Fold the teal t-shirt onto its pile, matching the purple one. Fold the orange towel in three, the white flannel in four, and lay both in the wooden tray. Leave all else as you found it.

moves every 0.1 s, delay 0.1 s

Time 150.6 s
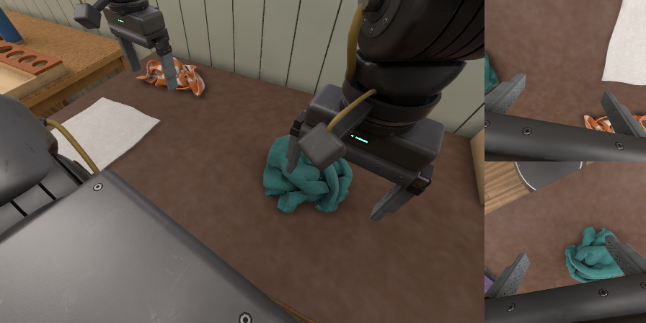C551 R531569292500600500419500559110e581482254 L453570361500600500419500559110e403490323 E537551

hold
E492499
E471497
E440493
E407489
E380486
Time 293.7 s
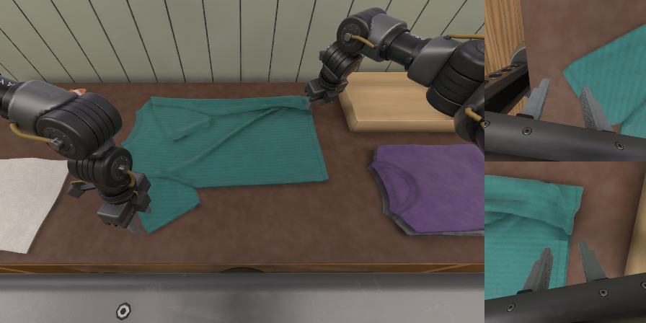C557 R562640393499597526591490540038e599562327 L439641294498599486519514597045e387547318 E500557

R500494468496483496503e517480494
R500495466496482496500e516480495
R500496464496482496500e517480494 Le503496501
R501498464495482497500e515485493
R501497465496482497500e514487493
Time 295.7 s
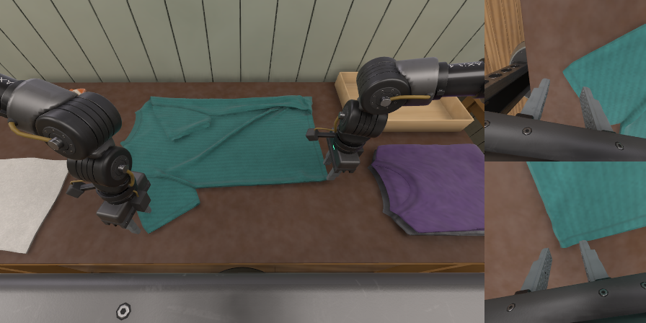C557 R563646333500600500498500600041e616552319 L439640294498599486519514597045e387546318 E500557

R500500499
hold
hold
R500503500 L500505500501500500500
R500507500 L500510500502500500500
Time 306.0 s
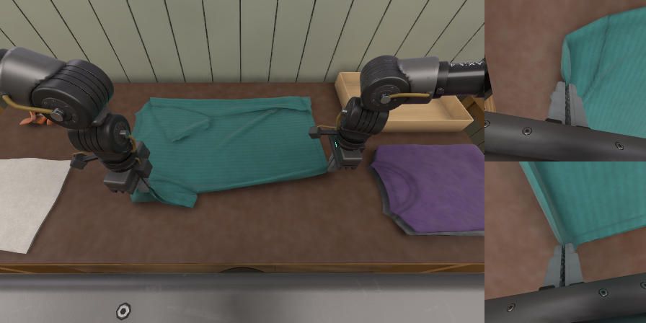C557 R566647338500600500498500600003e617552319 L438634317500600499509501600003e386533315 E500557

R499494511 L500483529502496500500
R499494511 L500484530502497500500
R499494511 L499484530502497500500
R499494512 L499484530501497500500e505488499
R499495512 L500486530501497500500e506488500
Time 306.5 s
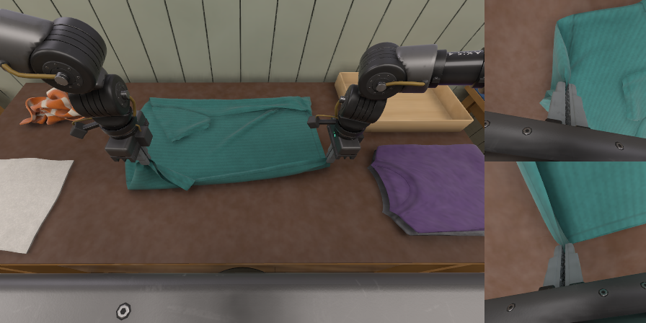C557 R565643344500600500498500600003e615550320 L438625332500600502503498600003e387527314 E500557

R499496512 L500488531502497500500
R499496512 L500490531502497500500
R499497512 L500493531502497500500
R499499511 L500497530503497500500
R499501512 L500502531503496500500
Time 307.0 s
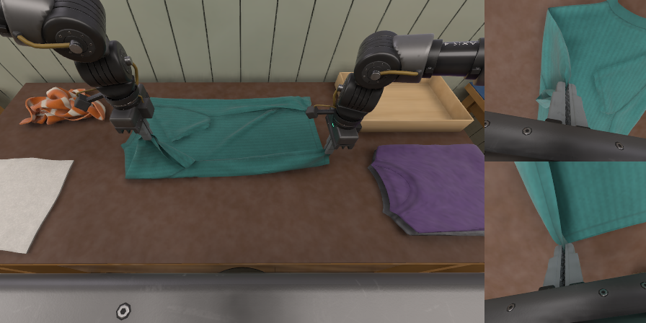C557 R564642350500600500498500600003e612549322 L437621348500600505498495600003e390525315 E500557

R499502512 L500506531503496500500
R500503512 L499510531504497500500
R500505512 L499512531504497500500e512509509
R499506512 L499515530504496500500e513509509
R499506511 L500517530504496500500
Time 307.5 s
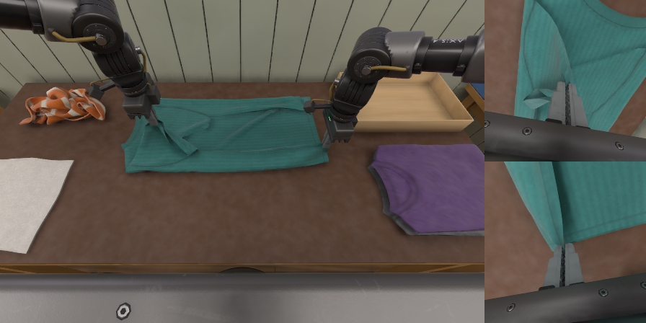C557 R564644356500600500498500600003e608550324 L437626364500599510492490599003e396529320 E500557

R500506511 L500518530504497500500
R500507511 L500518529504497500500
R499507510 L499518528504497499500
R499507509 L500518527505497499500
R499506508 L499518526505497500500
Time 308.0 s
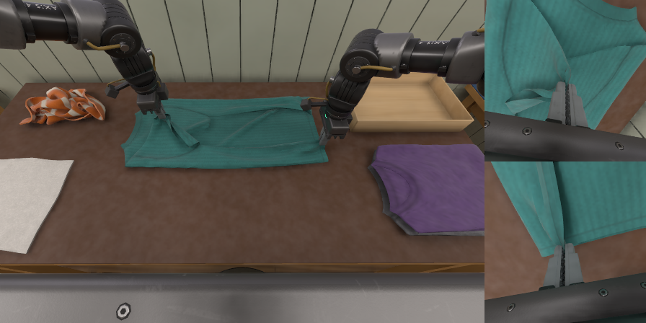C557 R564647362500600500498500600003e605552325 L437635378500599516487484598003e403538324 E500557

R500507508 L500520525504497500500
R500508508 L500521525504498500500
R500509507 L500522525505498499500
R499509506 L500521522504498499500
R499508505 L499519518504498500500
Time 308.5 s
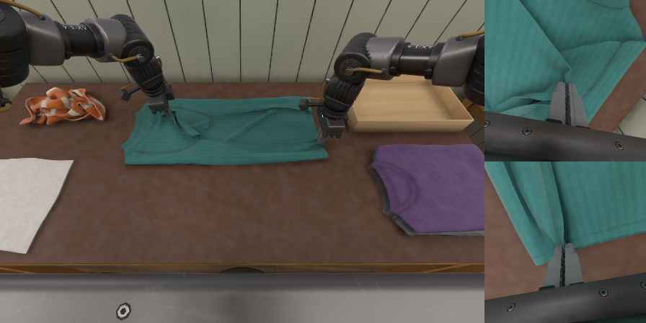C557 R563651365500600500498500600003e601555327 L436646391500597523483478596003e409549328 E500557

R500506504 L500514514503498500500
R501504503 L500510509
L501505505
L500501501501500500500
hold
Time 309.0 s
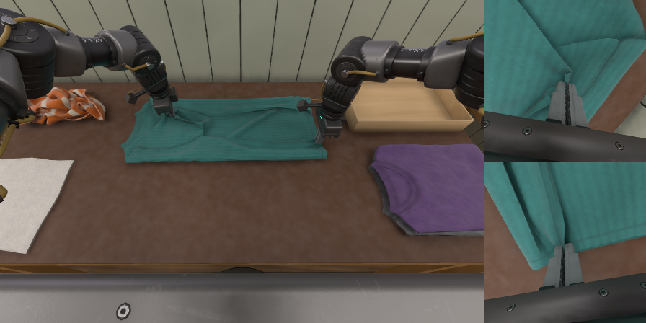C557 R563653367500600500498500600003e600556327 L436651395499597525481475595003e413554329 E500557

hold
L500500500
R500500500
hold
R500500502 L500501502
R500500505 L500501504501500500500
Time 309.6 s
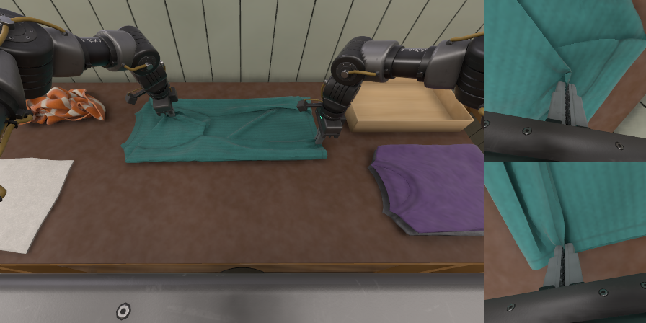C557 R563653367500600500498500600003e600556327 L436651395500597526481475595003e413554329 E500557

R500501507 L500502506
R499501508 L499503507502500500500
R499501509 L500503508502500500500
R500501509 L500502508502499500500
R500500506 L500501506
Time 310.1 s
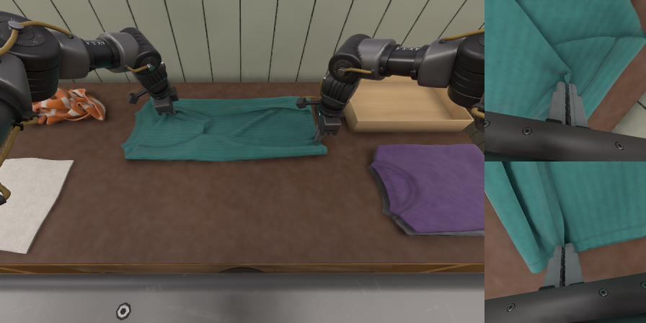C557 R563654371500600500498500600003e597557328 L436652399500596528481473594003e415556329 E500557

R500500503 L500501503501500500500
hold
hold
hold
R500500502500500500510 L500499501500500500510
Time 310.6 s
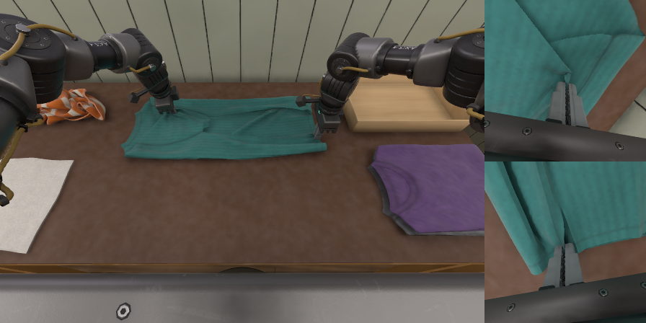C557 R563654372500600500498500600003e596557329 L436652400500596529481472594003e415556330 E500557

R500499504500500500519 L500498503500500500519
R500499505 L500498504
R500499505500500500523 L500498504500500500511
R500499505 L500498504
R500498505500500500503 L500496504501500500504
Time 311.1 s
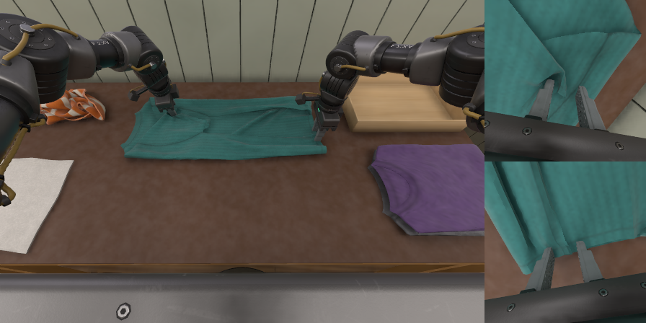C557 R563653374500600500498500600033e594557329 L436651402500596529481472594032e417556330 E500557

R500492505 L500491505502500500500
R500484505 L500484506504500500500
R500476504 L500476504505500500500
R500472501 L500470500
R501470497 L499467494
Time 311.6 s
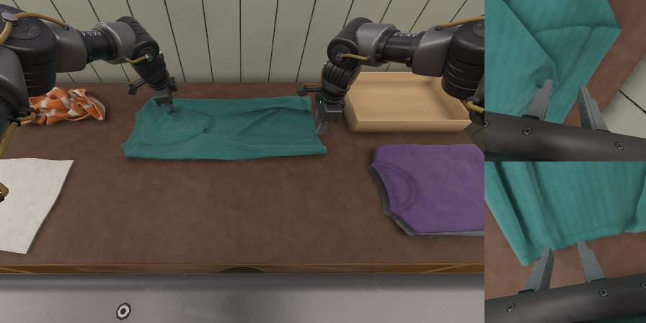C557 R563645376500600500498500600036e594551329 L436642404500594534481466592037e413550329 E500557

R502472493500500500503 L498468489499500500503
R504476490 L499472486
R503480488 L498476484
R502485489500500500500e510485495 L498482485498500500500e490481494
R501490491e506485496 L499487489
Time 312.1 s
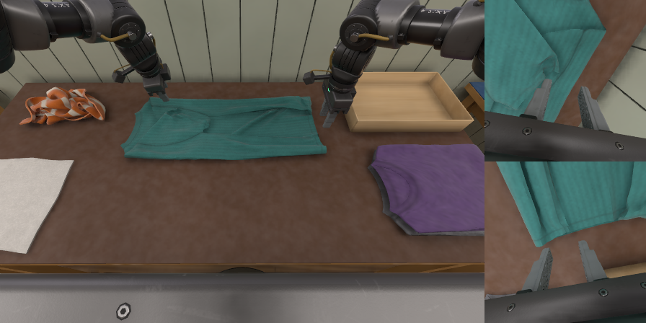C557 R564633372500600500498500600039e600543327 L435629397499594533481467593040e406539326 E500557

R501495495e504490497 L500493494
Re502498499
hold
hold
hold
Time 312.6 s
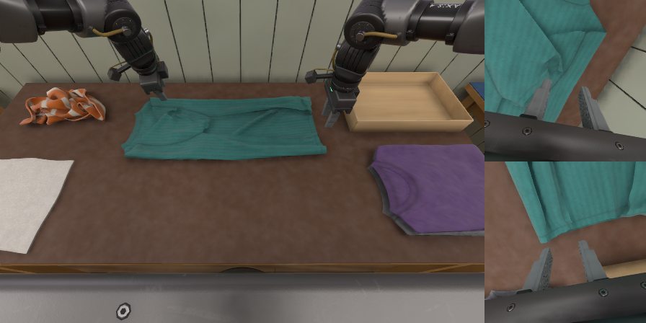C557 R565632371500600500498500600039e601541326 L435627395500595532481469593040e405537325 E500557

R499499499 L499499498
R499500498 L498499497 B502500498
R498500497 L497500496500499500500 B504500496
R498500496500499500500 L497501494 B505500494
R496500495 L496501491500499500500 B506500493
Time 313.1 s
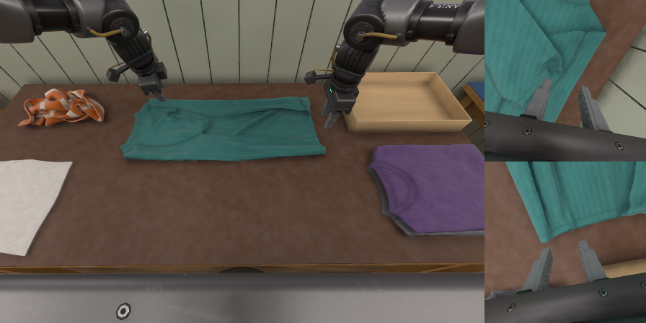C557 R564632369500600500498500600039e601541326 L434627394499595532480469593040e403537325 E500557

R494500494500499500500 L494499488 B508500491
R492500492500499500500 L491499486500499500500 B510500489
R491500491500498500500 L489500484500498500500 B511500487
R489500492500498500500 L487501482500498500500 B513500486
R487500492500497500500 L486500480500498500500 B514500486
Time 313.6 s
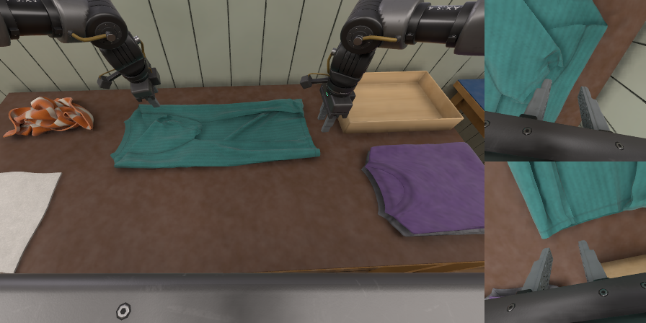C557 R560632366500600500495500600039e601541326 L430627386498595532478468592040e395536321 E500557

R485500490500497500500 L484500478500497500500 B514500485
R485500489500497500500 L482500476499497500500 B514500483
R484500489499497500500 L482500475499497500500 B515500483
R484500489499497500500 L482500474500496500500 B516500483
R482500489500496500500 L481500473500496500500e477495483 B517500482
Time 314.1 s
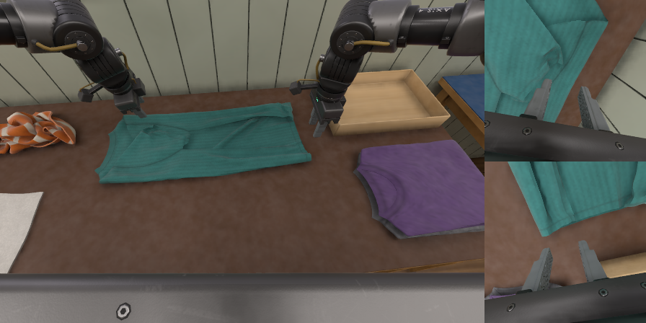C557 R552632360500600500490500599039e598541328 L421627374496595532473468591040e383535314 E500557

R482500489500496500500 L481500473500497500500 B516500481
R482500489500497501500 L481500473499497500500 B516500482
R482499488500496501500 L481500472499496500500 B516500483
R482500490500496500500 L481500473500496500500 B515500484
R483500490500496500500 L482501473500496500500 B514500484
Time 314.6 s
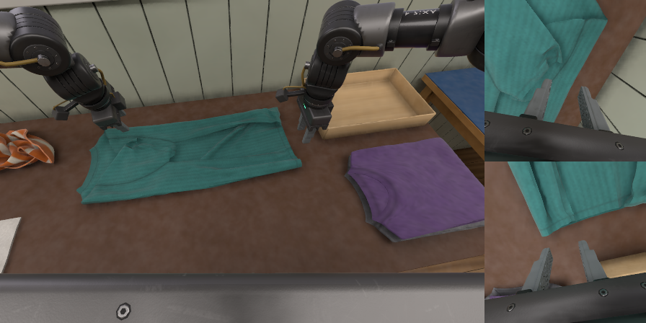C557 R543632355500600500483500598039e593541329 L411627360495595532467468589040e372534304 E500557

R484500491500497500500 L483500474500497500500 B513500485
R485500491500497500500 L485499476500497500500 B512500487
R486500492500497500500 L486499478500497500500e487497484 B511500489
R487499493500497500500 L487500480499497500500e489497486 B509500490
R488499494500497500500 L488500483499497500500 B508500491
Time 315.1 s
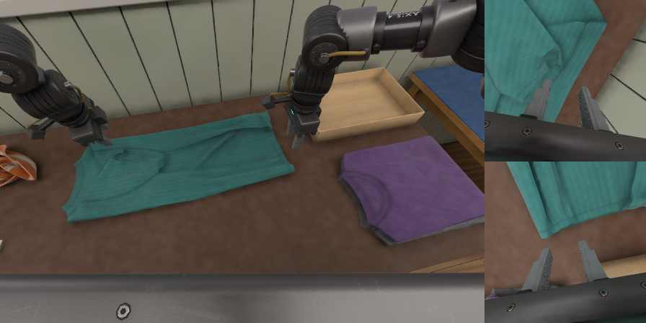C557 R535632350500600500477500597039e588541330 L404627348493595532462468587040e364534295 E500557

R490500495 L490500486 B506500493
R491500497500498500500 L492500488500498500500 B505500495
R493500498 L493500491 B503500497
R495499500500499500500 L495500493500499500500
R496500500500499500500 L496499495500499500500
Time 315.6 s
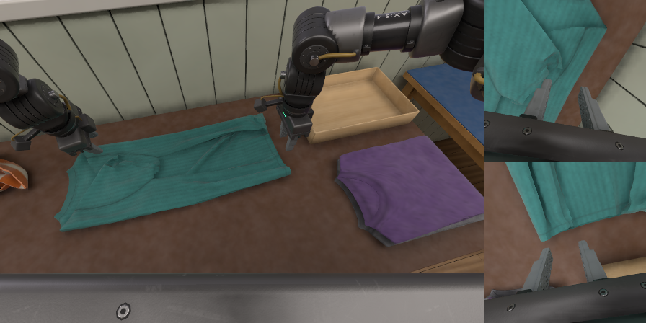C557 R531632349500600500474500597039e585541331 L400627342492595531459468586040e360535290 E500557

R496500500 L496499496
R498500500
hold
hold
hold
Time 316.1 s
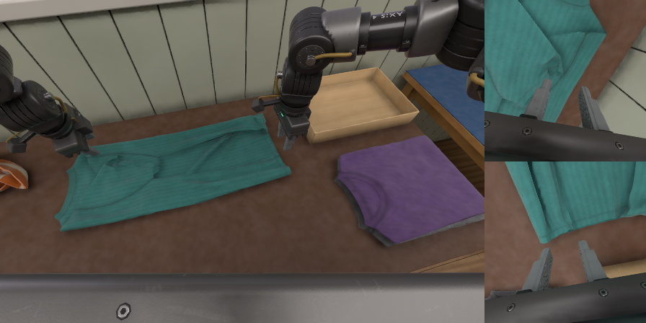C557 R530632349500600500474500596039e584541331 L399627341492595531459468585040e359535289 E500557

R501500498501504501500e502496499 L510499503500504501500e505503508
R501501496502509502500e504492498 L520498508501508503500e512503517
R502502494503513503500e509495497 L532497513501512504500e521500527
R504503493503516503503 L540496516501515505503e530494533
R504502493504518503500 L545496517501518506500
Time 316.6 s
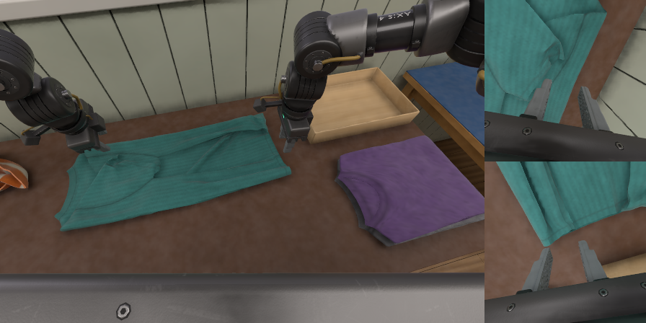C557 R531632347497600504490496599042e587539330 L410626346492594533474466590040e367535299 E500557

R504502494504518504500 L545497517501518506500
R503502494504518504500 L544498517501517505500
R502503494504519504500 L543498517501517505500
R502504494504519503500 L544499517501518506500
R503503495504518503503 L544499518501518506500e541495524
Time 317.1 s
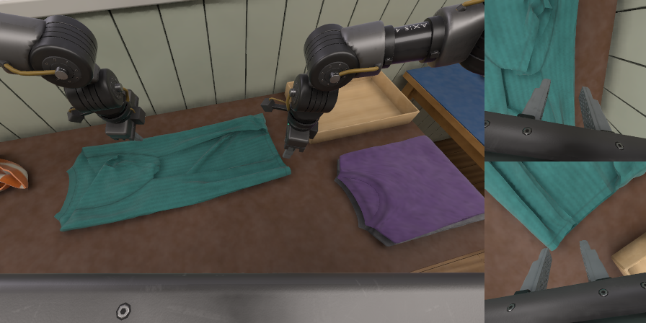C557 R532634344494599512521490597042e592542329 L430625355493593537504464593043e382533312 E500557

R503503495504518503500 L544499517501517506503
R502503496504518504504 L543498517501517505500
R501503497504518504500 L543499517501517505500
R501503498504518503500 L543500518501518506500
R501503499503516503500 L543501517501517507500
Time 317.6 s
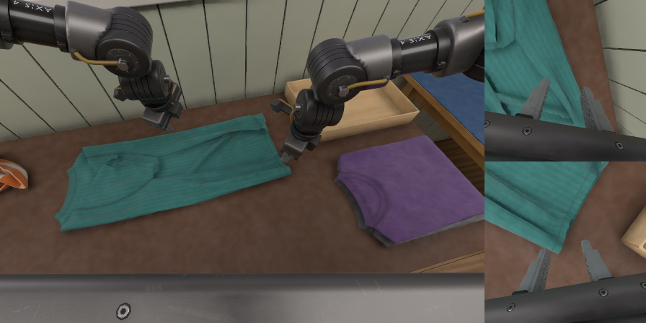C557 R533635343493597522554485583046e594545329 L455624365496592540539465585046e406532325 E500557

R500504499503515505500 L543501517500516507500e547499512
R500504499503514505500 L543503517500516508500e549499510
R500504499502513505500 L543505518500516509503
R500504499502513505500 L543508517500515508500
R500504500502513506500 L542509517499515508500
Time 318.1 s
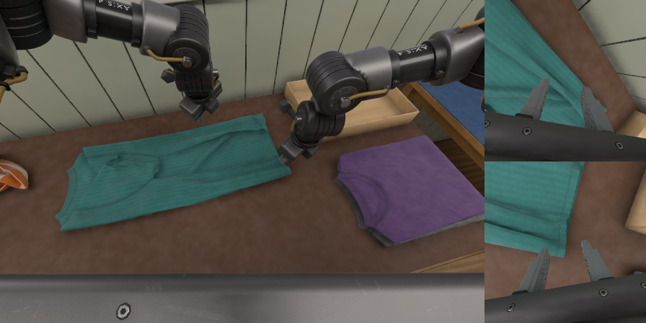C557 R533638342491596528574487566046e595548329 L477627374494591540566474571049e431533330 E500557

R500504499502513505500 L542511518499515508500
R500504499502513505503 L542512518500515509500
R500505499502513505500 L542514517500516509500
R500505500502513505500 L543514518500516508500e552523493
R500505500502513505500 L542516518500516508500e550534491
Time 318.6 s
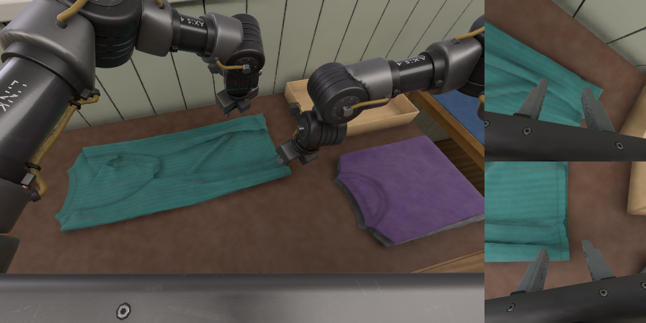C557 R533640342490594533587492549049e596551329 L496633382491591540584485552049e452539330 E500557

R500504500502512505500e500504500 L539516517500514508500e547540488
R500503500e500500500 L525511511500509505500e530535492
R500500500501503501500e499499500 L509504504e507526498
Re499500500 Le493520502
R498500499500500500500 Le491518502
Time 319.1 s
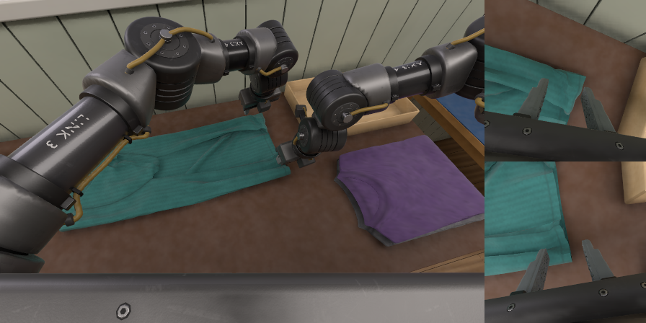C557 R533641342489592537593496536049e595553329 L509638388490590541592493538049e470558326 E500557

Le494518501
Le495519500
Le494517500
R500499500 Le496517499
Le495517499
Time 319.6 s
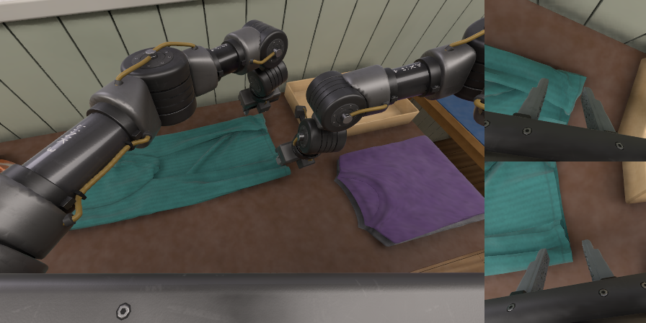C557 R533641342489592537593497536049e595553329 L509638388490590542592493538049e467566326 E500557

Le496519498
Le496518498
Le496520497
R500500500 Le497520496
Le497522495
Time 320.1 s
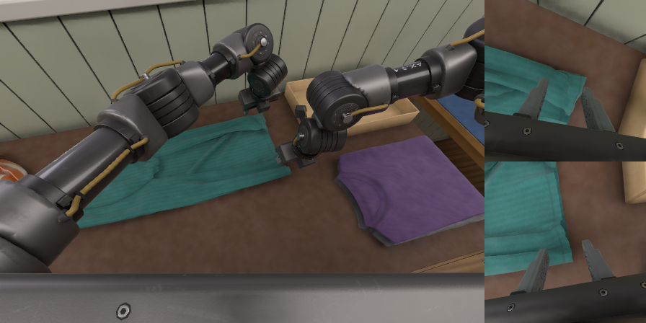C557 R533641342489592537593497536049e596553329 L509638388490591541592493538049e465576324 E500557

Le497522495
Le498523493
Le499524492
Le499524491
Le499525490
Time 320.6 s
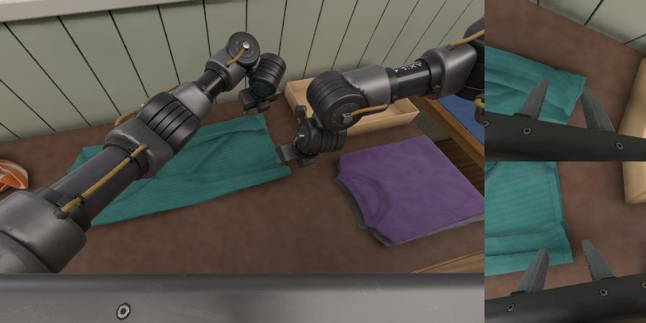C557 R533641342489592537593497536049e596553329 L509638388490591541592493538049e465587321 E500557

Le499525489
R500500500500501500500 L503501501500501501500e501520490
R500502500501504502500 L514506505500505503500
R500503500501507503500 L524510509500509505500
R501503500501507503500 L524510511501509505500
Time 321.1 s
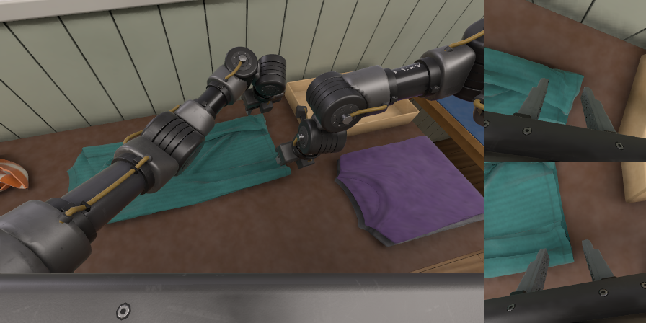C557 R534642342489592538595498531049e596554329 L514640390489591541595497532049e468590318 E500557

R501502500501505502500 L517507509501507503500
R500501500501503501500 L509503504
L502500501
hold
L500500500500500500500
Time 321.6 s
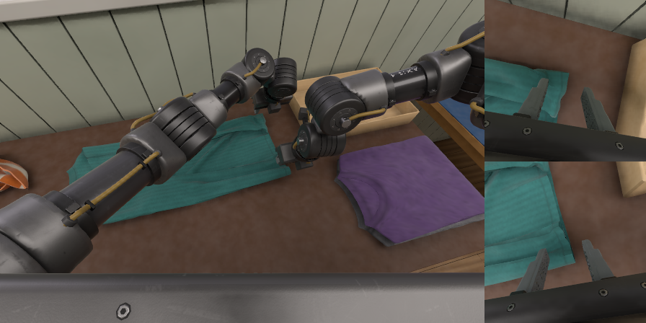C557 R534642342489591540596500526049e595555329 L518642392489590542597500526049e472585319 E500557

R500500500
hold
hold
R499502500 L499502500
R499506500499500500500 L498506500500500501500
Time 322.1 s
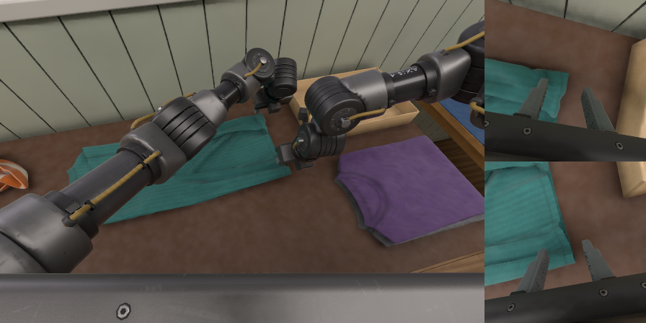C557 R533643342489591539596500526049e595555329 L518642392489590542597500526049e472585319 E500557

R498512500499500501500 L498512500
R497516500498500502500 L498515500500500502500
R497518500 L497517500499500502500
R497517500499500502500 L497517500499500502500
R497516500499500502500 L497517500
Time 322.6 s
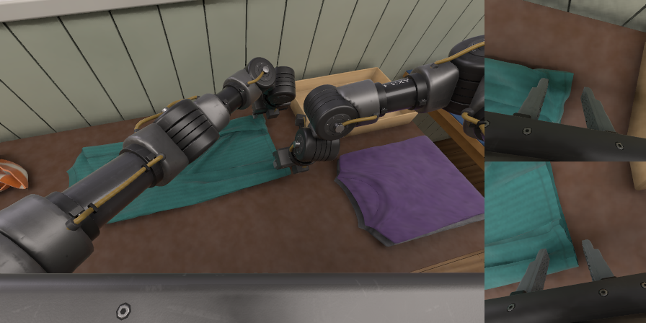C557 R532650342487592537596503526049e596562328 L517650392486590541596503526049e474585318 E500557

R497515500498500501500 L497516499500500502500
R497513500 L498512499
R498509500499500501500 L499508500
R499505499 L499505500
R500504499
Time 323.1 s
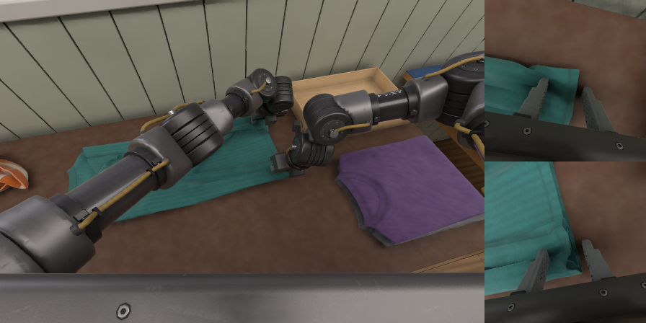C557 R531655343485592535596505526049e597567328 L516655393484590541596505526049e476586317 E500557

hold
hold
R500504500500500499491 L499502501500500500491
hold
hold
hold
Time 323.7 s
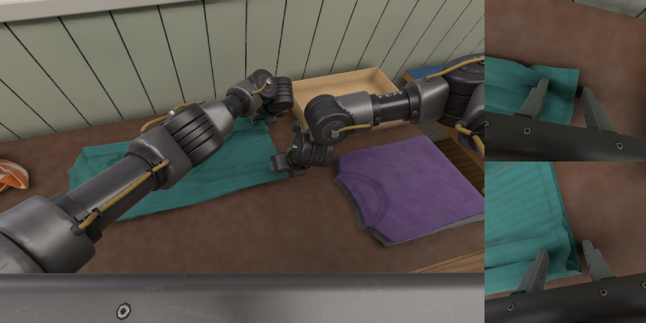C557 R530655343485592536596506526042e598567328 L516655393484590542596505526041e476586317 E500557

R502504500499500499497
R502504500499500499490
L500502500499500500490
R502504501
R502504501500500498497
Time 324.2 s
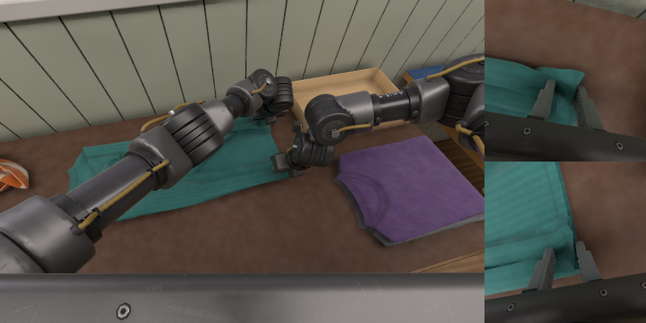C557 R530655343484592535596506526030e598567327 L516655393484590541596505526030e476586317 E500557

R503504501500500498490 L500502501500500500490
hold
R503504501500500499497
hold
R502504501500500499491 L500503501500500500490
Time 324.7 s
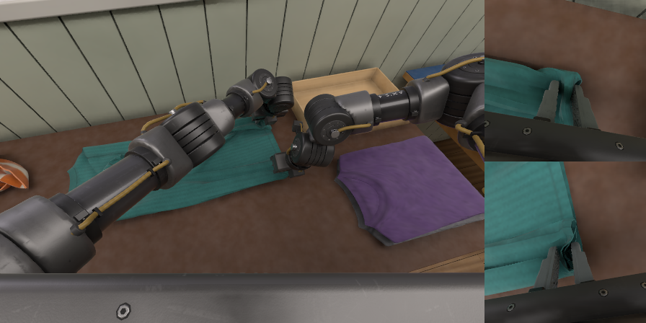C557 R531655343485592535596506526019e598567328 L516655393484590541596506526020e477586317 E500557

hold
hold
R502505501499500499494 L500503500500500499494
R502505501499500499494 L500503500500500499494
L500503501
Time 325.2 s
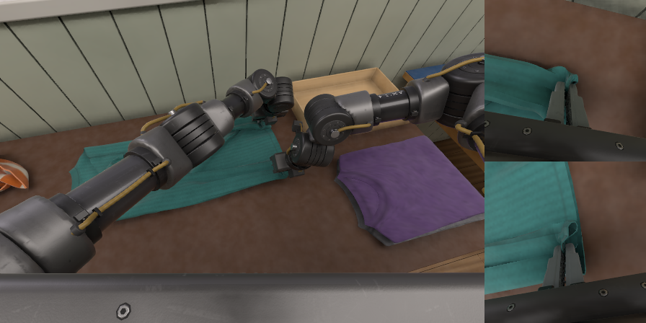C557 R530655343485592535596506526004e598567328 L516655393484589542596505526005e476587317 E500557

L500503501
hold
L500503501499500500490
hold
hold
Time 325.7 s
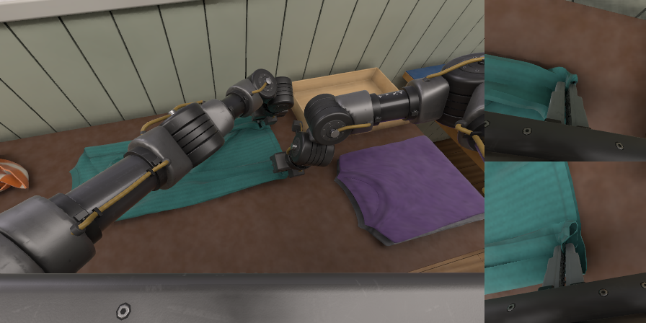C557 R530655343485592535596506526004e598567328 L516655393484590541596505526004e477586317 E500557

hold
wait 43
R502499500500500498500 L499497500500500499500
R501492499500500497500e489488505 L498491500501500498500
R499483499501500496500e484479508 L497483500501500497500
R497476498501500495500 L497477500502499497500
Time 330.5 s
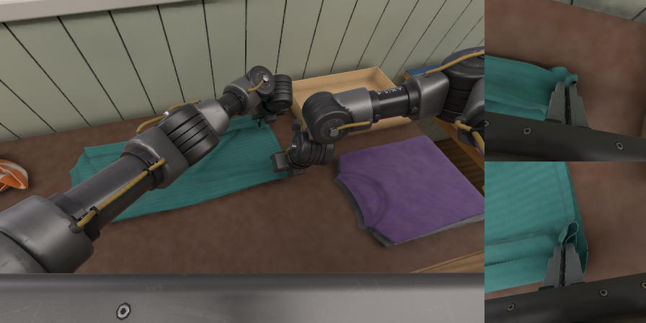C557 R530652342487593535596503526004e594563328 L515652392486590542597503526004e471588317 E500557

R498473498502500497500 L498472499502500497500
R499472498e492471504 L499472499502500499500
R501473500502500500500e493464502 L500473500502500500500
R501473500 L500474501502500500500
R500473500501500500500 L499473500502500499500
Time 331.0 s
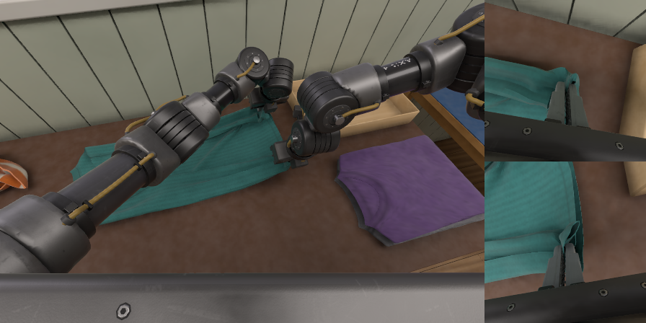C557 R530638341489592538596500527004e590547330 L515638392488588546597499526004e468588319 E500557

R499474499501500500500 L499474499502500499500
R500475500502500500500e497471497 L500475500502500500500
R500479500e494467496 L501478500502500500500
R500484501501500500500 L501483500
R500488500 L500488500
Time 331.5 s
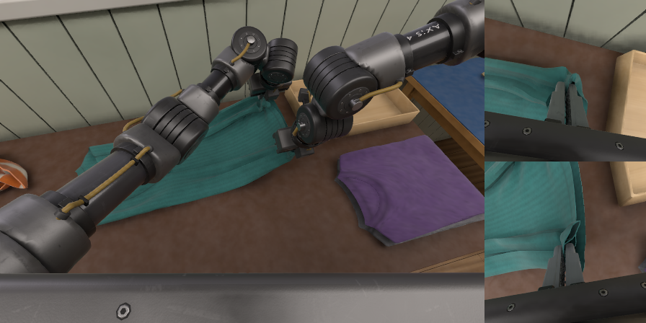C557 R530626342489591541596500527004e589533329 L515625392489587549597497525004e469586320 E500557

R500494500 L500494500
hold
hold
hold
hold
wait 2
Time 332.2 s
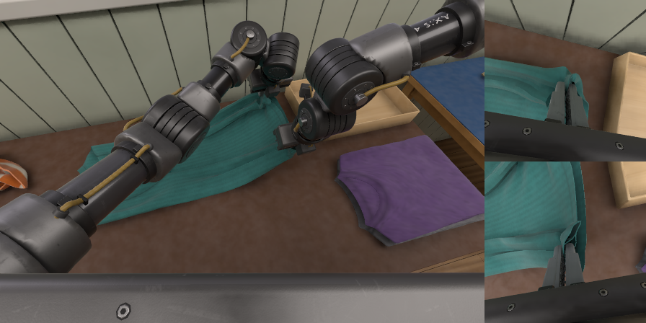C557 R530624342489591541596500527004e589532329 L515624392489587549597498526004e469585320 E500557

hold
L501500500e500487504
Le500475509
Le502469509
Le502473508
Le503474506
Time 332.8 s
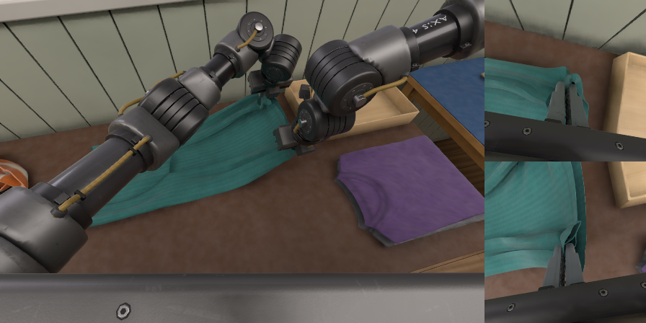C557 R530625342489591541596500527004e589533329 L515625392489586549597497526004e470575323 E500557

Le504476504
Le505476503
Le505477503
Le505479502
Le505481501
